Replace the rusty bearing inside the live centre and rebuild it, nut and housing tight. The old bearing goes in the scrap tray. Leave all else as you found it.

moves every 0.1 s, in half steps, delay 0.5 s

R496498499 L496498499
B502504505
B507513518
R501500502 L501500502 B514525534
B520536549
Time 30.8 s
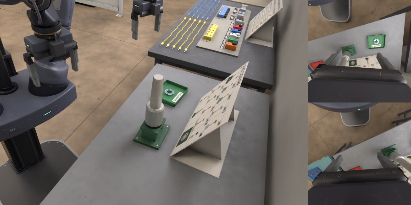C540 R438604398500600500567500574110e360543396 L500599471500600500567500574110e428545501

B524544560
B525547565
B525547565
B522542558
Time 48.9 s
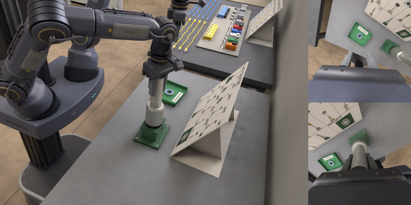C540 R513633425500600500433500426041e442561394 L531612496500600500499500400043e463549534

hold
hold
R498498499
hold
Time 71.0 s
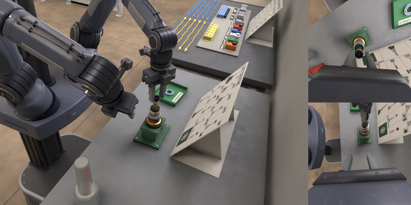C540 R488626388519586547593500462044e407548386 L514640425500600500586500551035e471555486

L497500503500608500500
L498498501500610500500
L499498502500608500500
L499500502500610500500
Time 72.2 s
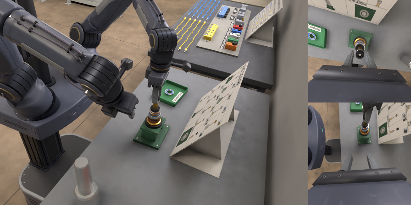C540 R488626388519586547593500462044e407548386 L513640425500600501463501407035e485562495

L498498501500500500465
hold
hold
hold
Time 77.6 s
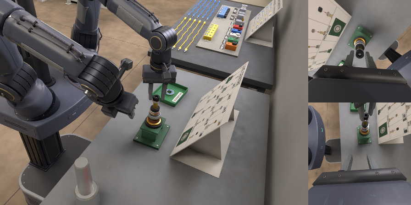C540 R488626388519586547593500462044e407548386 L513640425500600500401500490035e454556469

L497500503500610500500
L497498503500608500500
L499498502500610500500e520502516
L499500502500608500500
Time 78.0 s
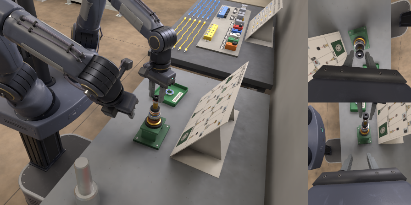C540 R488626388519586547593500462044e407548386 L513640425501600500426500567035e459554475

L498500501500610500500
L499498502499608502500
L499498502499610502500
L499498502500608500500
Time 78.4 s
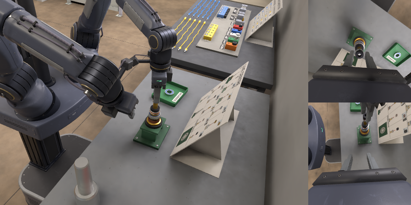C540 R488626388519586547593500462044e407548386 L513640425500600500500500600035e465554481

L498498501500610500500
L498500501500608500500
L498500501500610500500
L497498503500610500500
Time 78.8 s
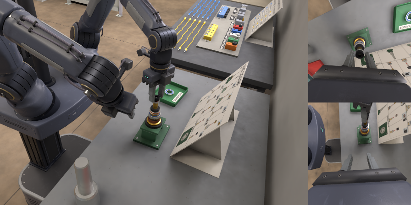C540 R488626388519586547593500462044e407548386 L513640425500600500580500559035e470555485

L499498504500610500500
L499500502500610500500
L499500502499608502500
L498498501499608502500
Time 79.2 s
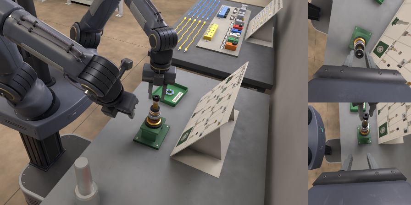C540 R488626388519586547593500462044e407548386 L513640425500600500598500482035e475556489

L498498501498610499500
L499498502498610499500
L499498502500608500500
L499500502500598500500
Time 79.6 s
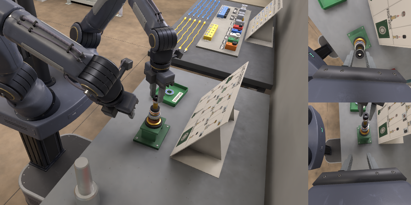C540 R488626388519586547593500462044e407548386 L513640425500600501560501420035e480558492

L498500501500580500500
L498498501500546500500
L498498501
L499498502500502500500
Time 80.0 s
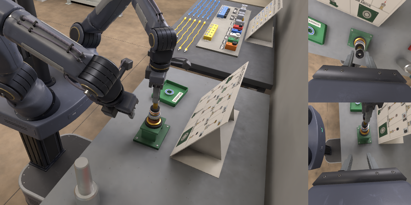C540 R488626388519586547593500462044e407548386 L513640425500600500472500404035e485561495

L499500502500500500465
hold
hold
hold
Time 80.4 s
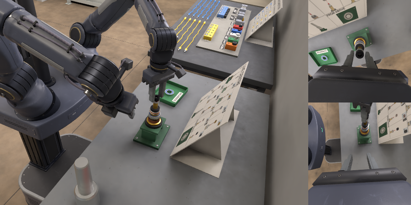C540 R488626388519586547593500462044e407548386 L513640425500600501424500435035e488564497

hold
hold
hold
hold
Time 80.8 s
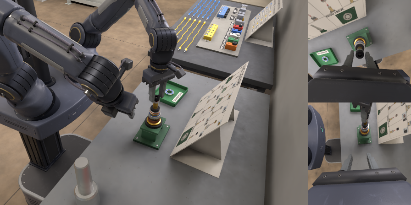C540 R488626388519586547593500462044e407548386 L513640425500600501423500436035e488564497

L499498504500466500500
L499498504500428500500
L499498504500408500500e477484485
L499498502500396500500
L499498502501390498500
L499498502501388498500
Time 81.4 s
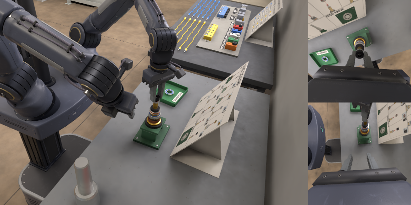C540 R488626388519586547593500462044e407548386 L513640425500600501423500436024e488564497

L499498504500390500500
L499498504500392500500
L499498504500390500500
L499498502500390500500
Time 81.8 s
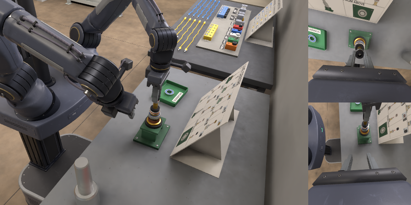C540 R488626388519586547593500462044e407548386 L513640425499600500477500403024e484561495

L499498502500392500500
L499498502500392500500
L499498502502390501500
L499498502502390501500
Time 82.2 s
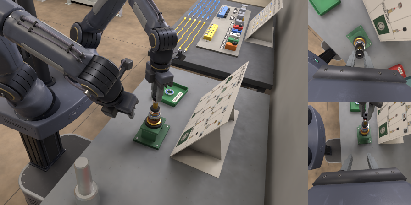C540 R488626388519586547593500462044e407548386 L513640425499600500557500418024e479558492

L499498502500390500500
L499498502500390500500
L499498502500390500500
L499498502500388500500
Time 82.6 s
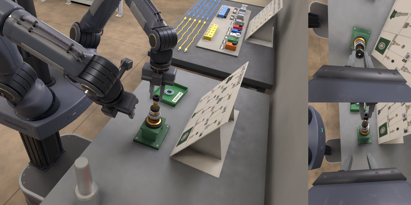C540 R488626388519586547593500462044e407548386 L513640425500600499599500487024e475556489

L499498502500390500500
L499498502500392500500
L499498502500390500500
L499498502500390500500e471500471
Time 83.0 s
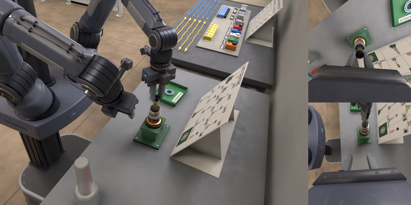C540 R488626388519586547593500462044e407548386 L513640425500600500577500563024e470555485

L499498502501390498500
L499498504501390498500
L499498504500390500500
L499498504500390500500
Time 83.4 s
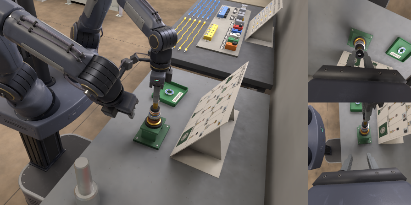C540 R488626388519586547593500462044e407548386 L513640425500600500504500600024e465554481

L499498504500392500500
L499498504500388500500
L499498504500392500500
L499498504500394500500
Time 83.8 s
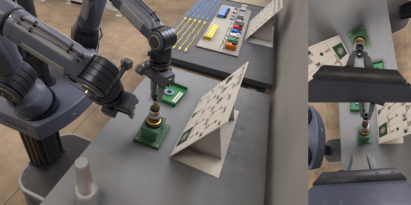C540 R488626388519586547593500462044e407548386 L513640425500600500429500571024e458554475

L499498504500400500500
L499498504500418500511e479520465
L499498504500452500500
L499498504500482500500
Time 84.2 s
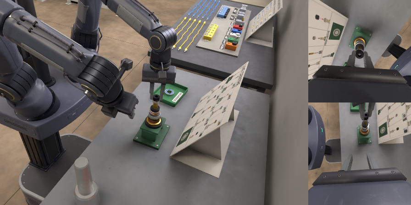C540 R488626388519586547593500462044e407548386 L513640425500600500400500494024e453555469

R499498504
hold
hold
hold
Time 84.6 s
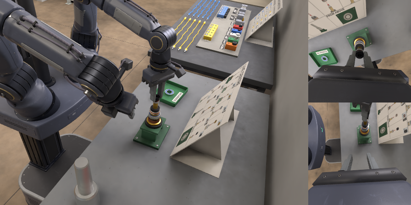C540 R488626388519586547593500462044e407548386 L513640425500600500429500430024e448558463

hold
L499498502500536500500
L499498502500572500500
L499498502500594500500
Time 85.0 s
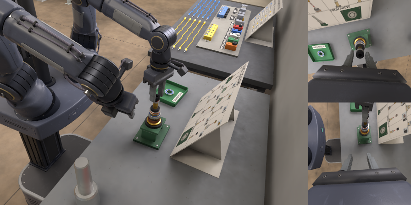C540 R488626388519586547593500462044e407548386 L513639425500600500435500424035e447559462

L499498502500604500500
L499498502500610500500
L499498504500608500500
L498500501500610500500
L498500501500608500500
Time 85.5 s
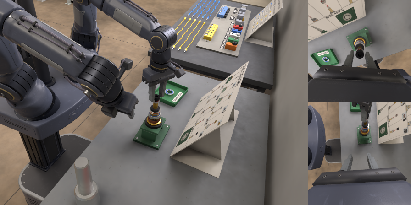C540 R488626388519586547593500462044e407548386 L513639425500600500417500444035e449558464

L499498502500610500500
L499498504499610502500
L499498502499610502500e523498521
L499498502500610500500
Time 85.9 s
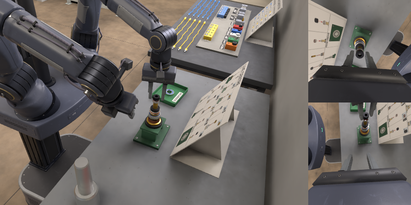C540 R488626388519586547593500462044e407548386 L513639425500600500402500522035e454555470

L498498501500608500500
L497498503500608500500
L499498504500608500500
L499500502500612500500
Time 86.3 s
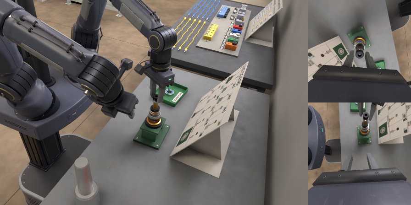C540 R488626388519586547593500462044e407548386 L513640425500600500450500586035e460554476

L499500502500608500500
L498498501500610500500
L498498501500608500500
L499498502500608500500
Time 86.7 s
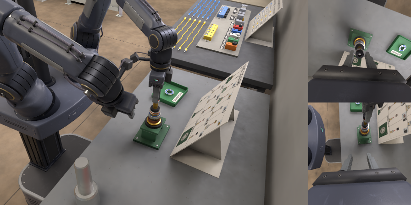C540 R488626388519586547593500462044e407548386 L513639425500600500529500596035e465554481

L499500502500608500500
L499500502500608500500
L497498503500608500500
L499498504500610500500
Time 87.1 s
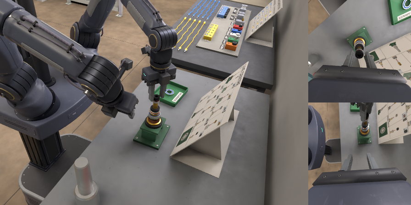C540 R488626388519586547593500462044e407548386 L513639425500600500591500541035e470554486

L499500502500608500500
L499500502500610500500e518512509
L498498501500610500500
L498498501500612500500
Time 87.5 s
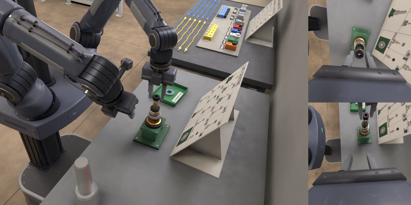C540 R488626388519586547593500462044e407548386 L513640425500600500596500471035e476556489

L499498502500610500500
L499498502500608500500
L498498501500596500500
L498500501500582500500
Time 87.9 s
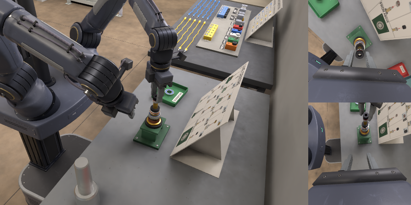C540 R488626388519586547593500462044e407548386 L514640425500600500534500406035e480558493

L499500502500548500500
L499500502500518500500
hold
L498498501500498500465
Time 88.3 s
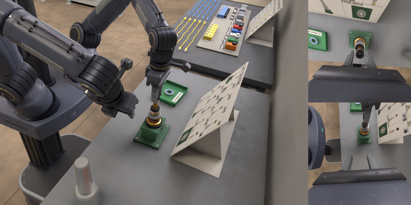C540 R488626388519586547593500462044e407548386 L513639425500600501454501411035e484561495

hold
hold
hold
hold
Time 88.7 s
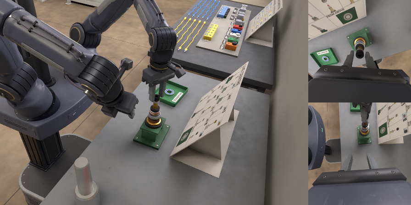C540 R488626388519586547593500462044e407548386 L513639425500600501423501436035e487563496

hold
hold
hold
L499500502500466500500
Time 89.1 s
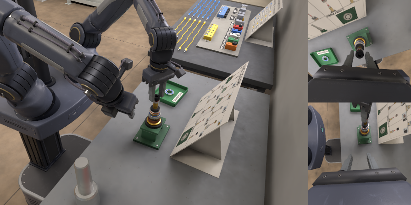C540 R488626388519586547593500462044e407548386 L513639425500600501423501436035e487563496

L499498502500430500500
L499498502500408500500
L499498502500394500500
L499498502500392500500
L499498502501392498500
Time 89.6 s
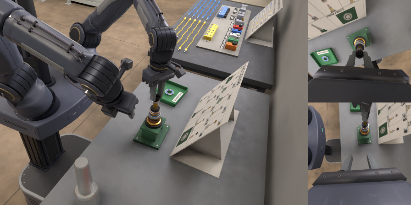C540 R488626388519586547593500462044e407548386 L513639425500600501423501436023e487563496

L499498502501390498500
L499498504500392500500
L499498504500390500500
L499498504501390498500
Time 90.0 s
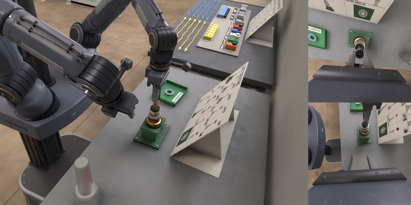C540 R488626388519586547593500462044e407548386 L513639425499600501478501402023e483561494

L499498502501392498500e475490478
L499498502500390500500
L499498502500390500500
L499498502500388500500
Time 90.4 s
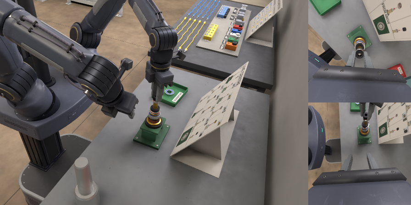C540 R488626388519586547593500462044e407548386 L513639425499600500557501418023e479558492

L499498502500392500500
L499498502500392500500
L499498502500392500500
L499498502500390500500
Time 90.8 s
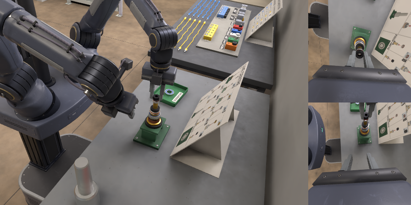C540 R488626388519586547593500462044e407548386 L513639425499600500599501486023e474556488

L499498502500388500500
L499498504500390500500
L499498504500390500500e473500469
L499498502500390500500
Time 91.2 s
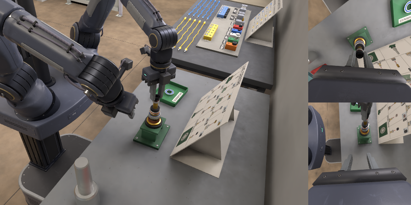C540 R488626388519586547593500462044e407548386 L513639425500600499583501556023e469554485

L499498502500392500500
L499498502500390500500
L499498502500388500500
L499498504500392500500
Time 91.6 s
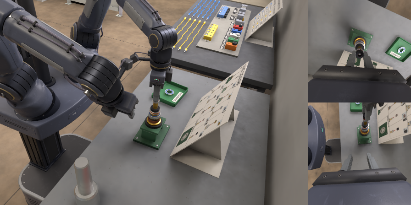C540 R488626388519586547593500462044e407548386 L513639425500600499504501600023e464554480

L499498504502390501500
L499498504502390501500
L499498502500390500500
L499498502500394500500
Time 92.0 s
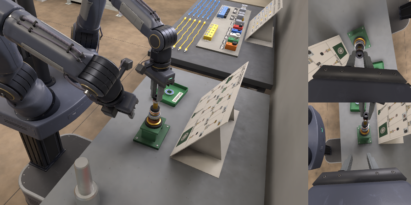C540 R488626388519586547593500462044e407548386 L513639425500600500429501570023e458554474

L499498502500402500500
L499498502500418500500
L499496504500452500500
L499494504501484498500
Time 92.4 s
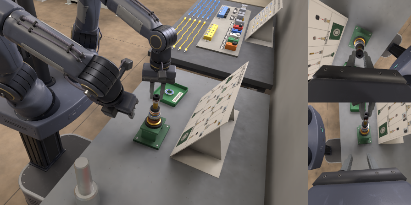C540 R488626388519586547593500462044e407548386 L513639425500600500400500495023e452556468

hold
L499498502500500500500
hold
hold
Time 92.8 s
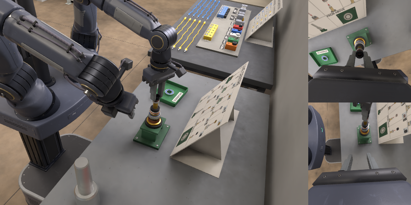C540 R488626388519586547593500462044e407548386 L513639425500600500424500435023e448558463

R501500504 L497492503
R504500507 L496482505
R509502513 L499464512
R513504518 L497452524e491486518
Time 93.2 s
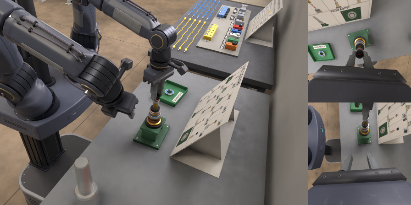C540 R488626388519586547593500462044e407548386 L513638425500600500434501425023e448558462

R516506523 L496460551500506500500e487476532
R521508529 L493478575500514500500e489468547
R527510535 L492498591499522502500e492466556
R531512538 L492516600500530500500
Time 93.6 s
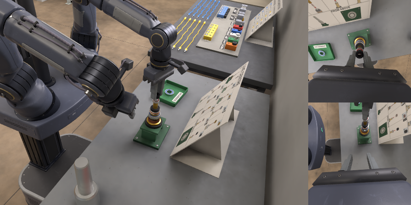C540 R488627389519586547593500462044e408548386 L513637425500600500434500425023e447558463

R533512539 L492532600500536500500
R534512541 L493542598500540500500
R532512542 L494552594502544501500
R530512542 L493554590502546501500
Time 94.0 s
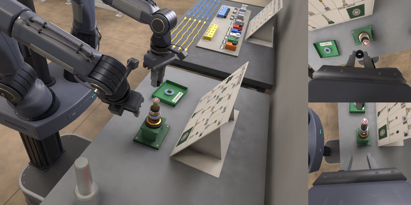C540 R492628393518586547593501462044e411549387 L513629435500600500430500428023e445552471

R529510544 L492556587500548500500
R529508544 L494556588500546500500
R523508542 L492556587500544500500
R521508542 L492556585500542500500
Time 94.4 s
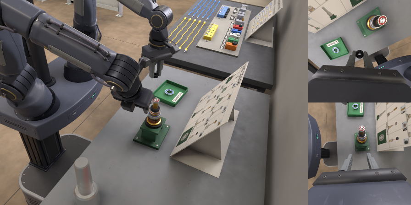C540 R500631401518587547593501462044e418550388 L512636456500600499414500449023e445546484

R517506542 L492556585501538498500
R515504542 L493560583501536498500
R512506537 L494566571500528500500
R510508530 L495570559500520500500
